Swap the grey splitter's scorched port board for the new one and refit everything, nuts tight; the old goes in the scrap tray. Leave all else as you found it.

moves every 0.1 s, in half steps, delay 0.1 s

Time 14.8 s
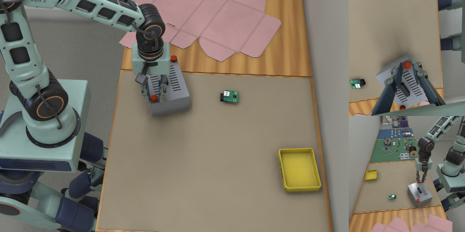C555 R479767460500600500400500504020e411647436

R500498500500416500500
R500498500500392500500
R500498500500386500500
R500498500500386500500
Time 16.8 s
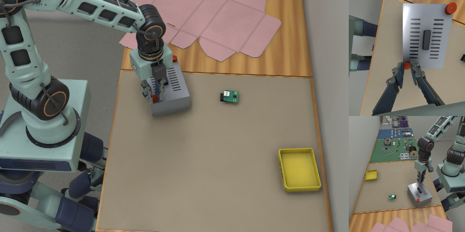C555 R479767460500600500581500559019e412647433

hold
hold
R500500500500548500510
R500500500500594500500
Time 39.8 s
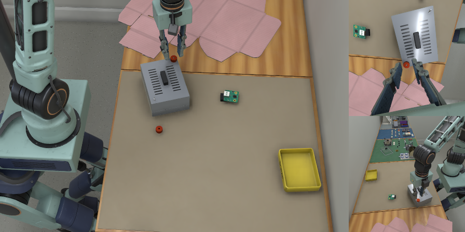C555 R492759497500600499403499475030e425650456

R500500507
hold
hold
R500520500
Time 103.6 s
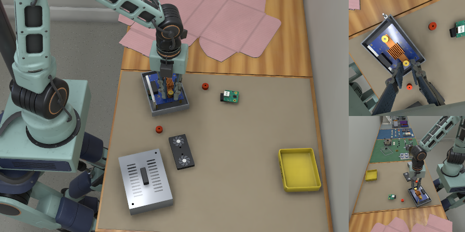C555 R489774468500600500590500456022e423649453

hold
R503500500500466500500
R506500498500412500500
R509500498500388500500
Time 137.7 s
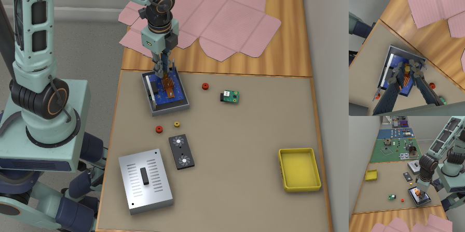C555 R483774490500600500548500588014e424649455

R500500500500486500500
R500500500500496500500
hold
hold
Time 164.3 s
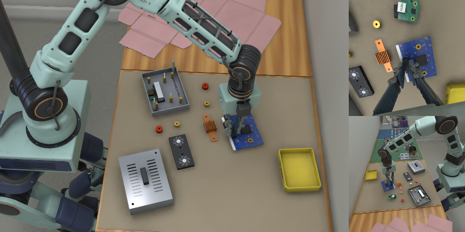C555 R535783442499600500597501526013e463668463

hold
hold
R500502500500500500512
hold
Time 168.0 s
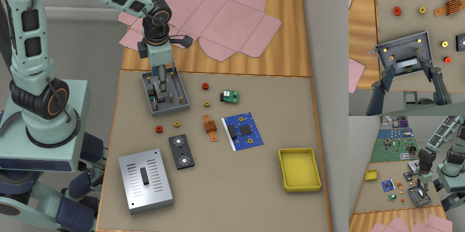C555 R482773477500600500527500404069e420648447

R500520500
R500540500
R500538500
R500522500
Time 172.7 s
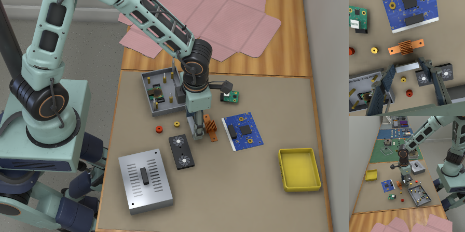C555 R507780447500600500526500403068e440654457

R468446531500500500460
R448450551500500500460
R435460563500500500469
R428472568
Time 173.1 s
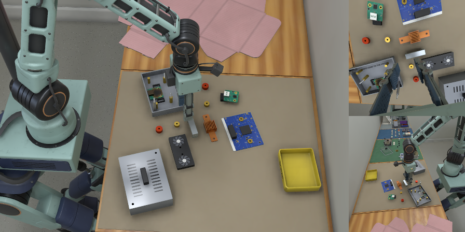C555 R497769456501600500526500403029e425648449

R427484569
R428492568
R439506559
R453516547
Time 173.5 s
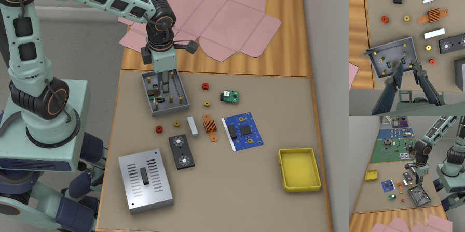C555 R482768470501600500526500403025e417647440

R465526533501498502500
R475530523
R485522513501500502500
hold
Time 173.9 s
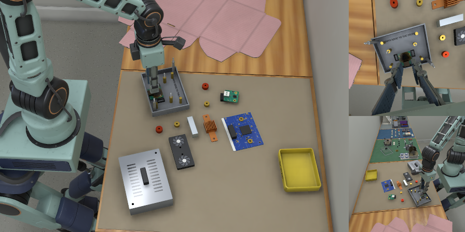C555 R476773476500600500527500404025e417647442

hold
hold
hold
hold
R500520500
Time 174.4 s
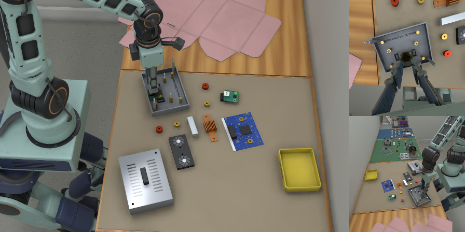C555 R476773476500600500527500404025e417647442

R500540500
R500538500
R500522500
R500510500
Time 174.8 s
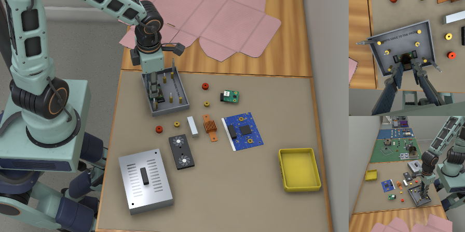C555 R476780476500600500527500404025e421648448

hold
hold
R499500498500500500475
hold
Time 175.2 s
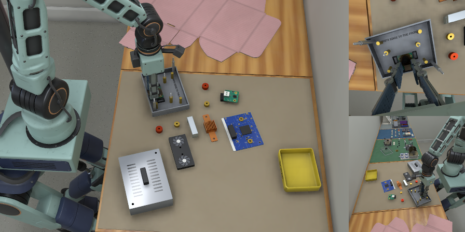C555 R476780476500600500527500404025e421648449

hold
hold
hold
hold
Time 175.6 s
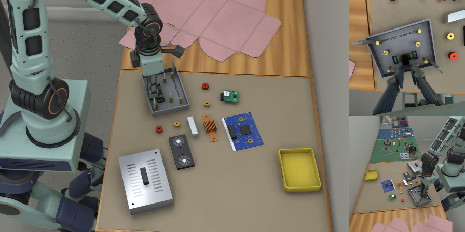C555 R476781476500600500527500404016e421648449

hold
hold
R500484500
R503466498
R514448492
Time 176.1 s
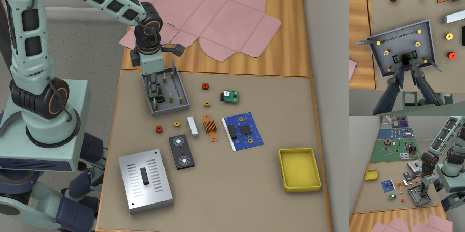C555 R476777476500600500527500404016e419647445

R530438480500502500500
R556454464498504501500
R579476449498506501500
R592496443498506501500
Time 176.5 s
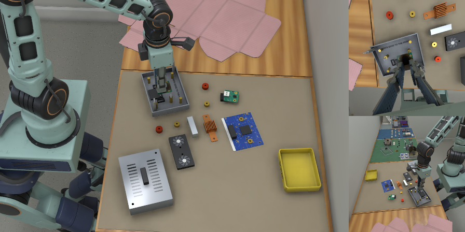C555 R490767467499600500524501403016e420647444

R594502439499506498500e554514560
R594506439500506497500e561520559
R594506439499506498500
R593506437499506498500
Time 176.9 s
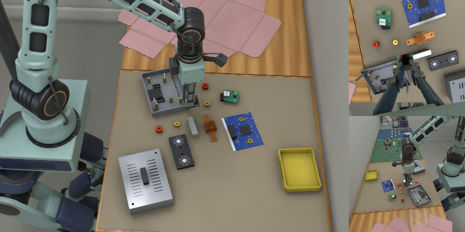C555 R511768454499600500519501402016e434652457

R594506439499506498500
R592506440500506497500
R591508441500506497500
R592508440499506498500
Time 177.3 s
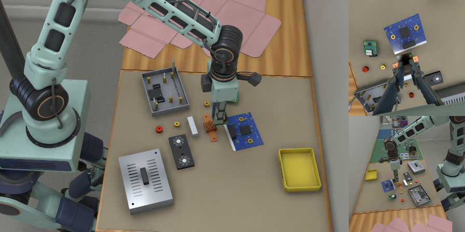C555 R528769442499600501515501401016e452660460

R593508441499506498500
R592506440499506498500
R594506439500506497500
R594506439500506497500e576564472
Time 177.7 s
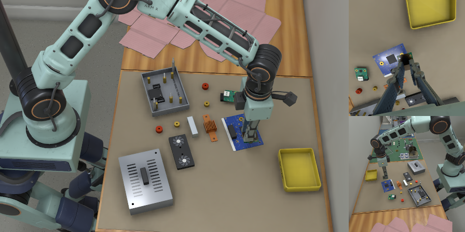C555 R548771429499600500511501401016e471672456

R592506440500506497500
R593506441498506497500
R589506442498506497500
R573506454500506497500
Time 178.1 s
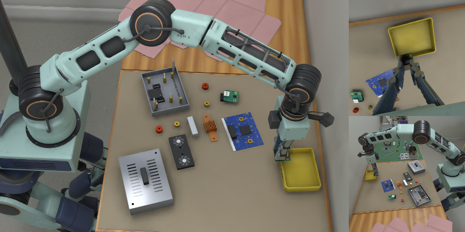C555 R568772416499600500507500400016e487690445

R551502468
R528500484500502497500
R509500496
hold
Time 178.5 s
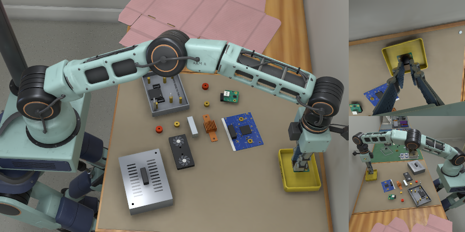C555 R575773412500600501505501400016e492699438

R500498500
hold
R499502498
R489512498
R483524500
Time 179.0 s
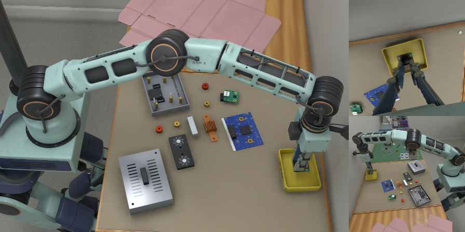C555 R575773411500600500505500400016e491697439

R487536502
R496540501
R499534498
R500518500
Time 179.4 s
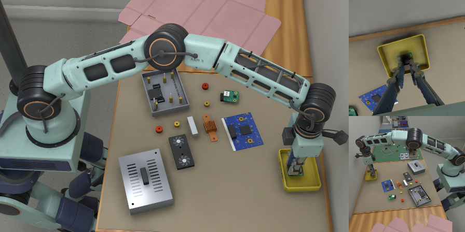C555 R573781412500600500505500400016e491697440

R500508500
hold
R500500500
hold
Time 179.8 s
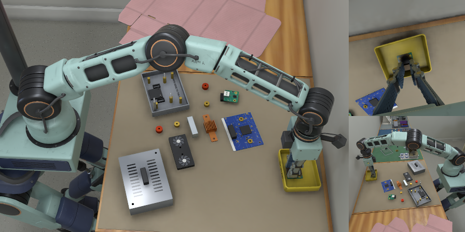C555 R573783411500600500505500400016e491697440

hold
R500502500
hold
hold
R500502500500500500510
R500502500500500500508
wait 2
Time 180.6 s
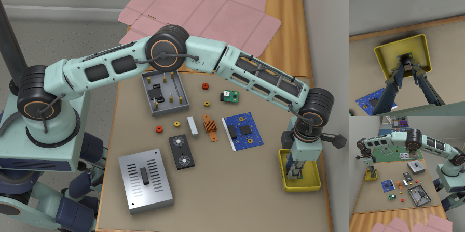C555 R573783411500600501505501400024e491698440

hold
hold
R498478504
R492456513500502500508
R476452538500504500500
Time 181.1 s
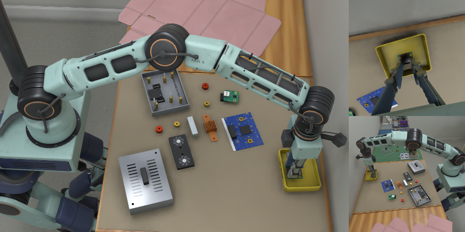C555 R571777413500600500503500400029e490695441

R460466564500506500500e462446560
R452480583498508501500
R446492589498508501500
R445500590500508500500
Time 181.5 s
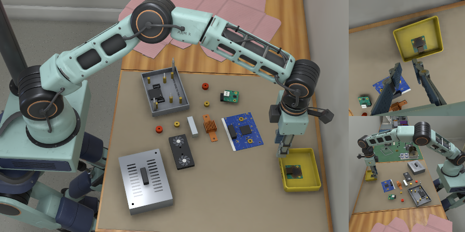C555 R562774429500600500499500400033e480683455

R445500590500510500500
R445502590501510502500
R446502592500508503500
R445502590500508503500
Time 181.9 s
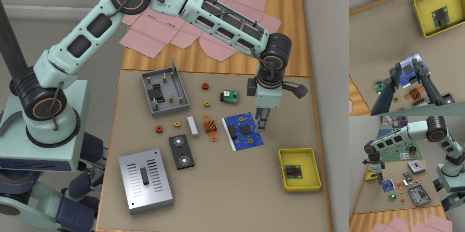C555 R549774451501600500491500400033e469674466

R446502592501510502500e449478545
R445502590501510502500e449480542
R448502585500508500500e453484534
R458502568500506500500e462488526
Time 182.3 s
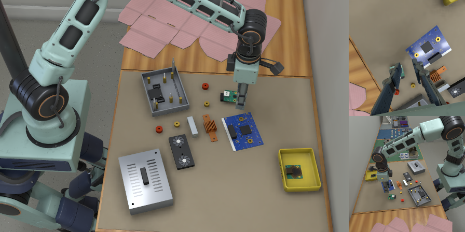C555 R537774470501600500484500401033e457669475

R471500549501506502500
R486500525
hold
hold
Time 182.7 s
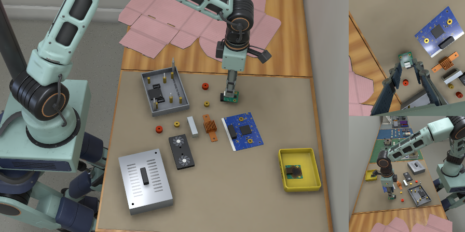C555 R534774475500600500482500402033e454668477

hold
hold
R497518500500500500492
R496536501
R496534501
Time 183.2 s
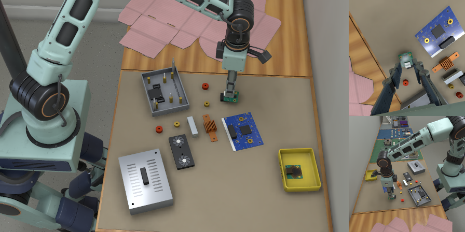C555 R534777475500600500482500402030e455669478

R498520501
R500508500
hold
hold
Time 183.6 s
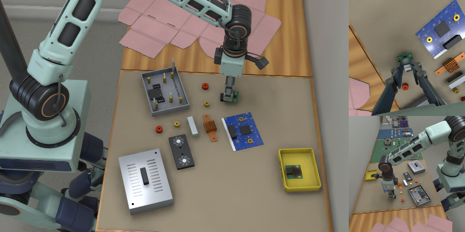C555 R533781475500600500482500402025e456670478

R500500500500500500475
hold
hold
hold
hold
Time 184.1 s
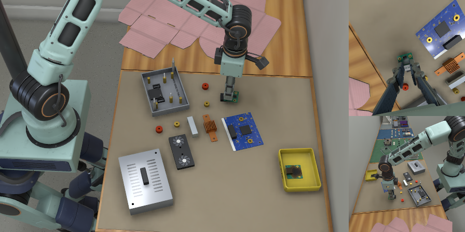C555 R533781475500600500482500402017e456670478

hold
hold
hold
R483488500500496500500
R461476501500490500500
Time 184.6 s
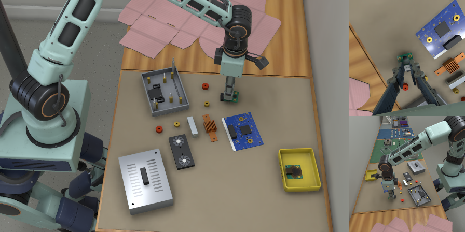C555 R533781475500600500482500402016e455669478

R437468502500484500500
R417470502500482500500
R407470501500480500500e421448466
R405470503498478501500
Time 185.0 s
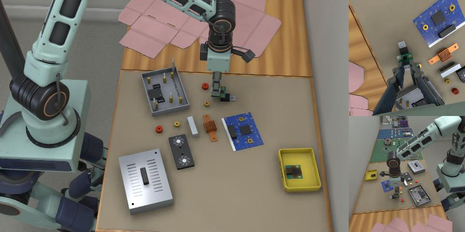C555 R516773475501600501496501400016e440658471

R405472503500478503500
R407474501500480503500
R405480503500480503500
R408490503498480501500
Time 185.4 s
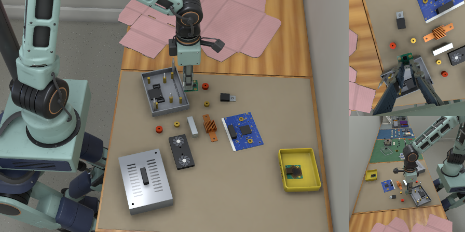C555 R498768475501600501510500401016e424649456

R410506502500480503500
R417524502500480503500
R440534502500486503500
R466534500500492500500
